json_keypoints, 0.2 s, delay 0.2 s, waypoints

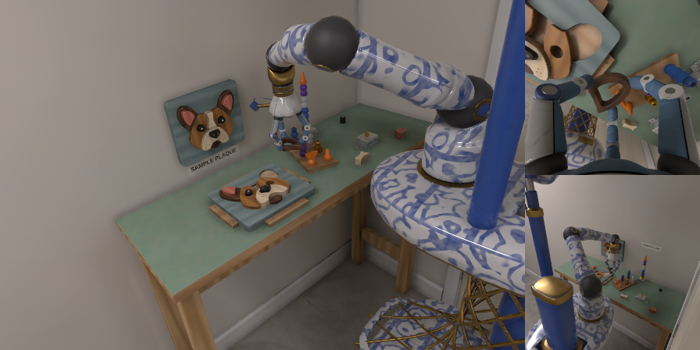R 499 103 111, 0 -1 -100, 7 -100 1, 59, tips 0 -39 147, 31 18 146, -32 19 146. Base. Camera -218 816 622, 66 -54 -52, -69 -72 -12
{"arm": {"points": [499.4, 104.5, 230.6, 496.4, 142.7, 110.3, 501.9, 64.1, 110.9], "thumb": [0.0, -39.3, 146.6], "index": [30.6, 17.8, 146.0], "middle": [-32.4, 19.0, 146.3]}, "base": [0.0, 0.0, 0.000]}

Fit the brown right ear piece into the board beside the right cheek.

{"arm": {"points": [517.6, 175.0, 188.6, 523.1, 206.9, 68.7, 510.7, 144.0, 68.5], "thumb": [0.0, -31.2, 145.2], "index": [27.6, 12.8, 145.0], "middle": [-26.4, 11.0, 144.3]}, "base": [0.0, 0.1, 0.000]}
